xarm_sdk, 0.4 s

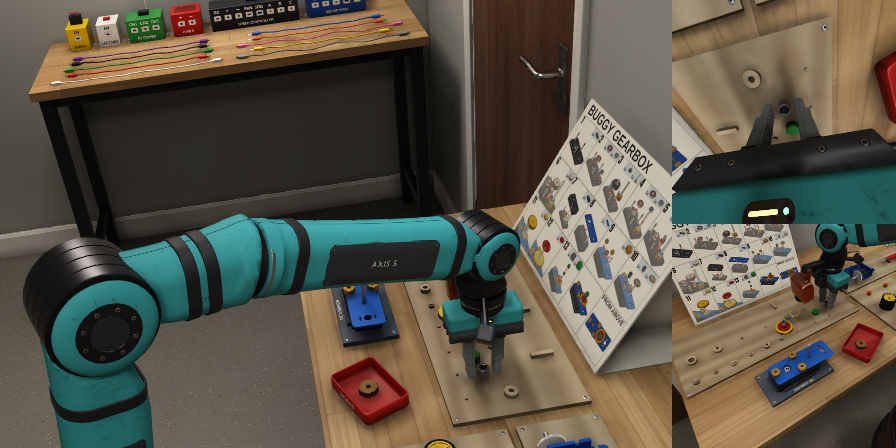R 546 -360 33, 0 0 -100, -49 87 0, 30. Camera -427 -597 928, 77 36 -53, 37 -93 -10
arm.set_servo_cartesian([545.9, -359.9, 33.1, -179.9, 0.2, -150.9])
arm.set_gripper_position(232)

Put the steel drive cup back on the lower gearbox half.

arm.set_servo_cartesian([546.0, -358.9, 31.7, -179.9, -0.3, -150.9])
arm.set_gripper_position(0)
